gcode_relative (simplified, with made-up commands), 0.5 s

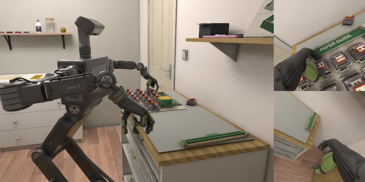R 420 -357 1001, 0 -1 -100, 94 35 0, 67, tips 14 6 125, 24 88 126, 7 88 125, -10 41 66, -21 39 59. L 272 581 915, 5 -27 -96, -86 -50 10, 47, tips 15 -14 124, 24 -76 125, 6 -76 125, -10 -43 56, -22 -42 51. Base. Camera 637 -1065 1339, -28 93 -24, 96 29 -1

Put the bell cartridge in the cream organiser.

T1 G91 G1 X-0.4 Y0.0 Z0.2 A0.0 B0.0 C0.0 S66.8
T2 G91 G1 X-5.6 Y0.7 Z-8.6 A-1.9 B-7.4 C0.6 S32.2
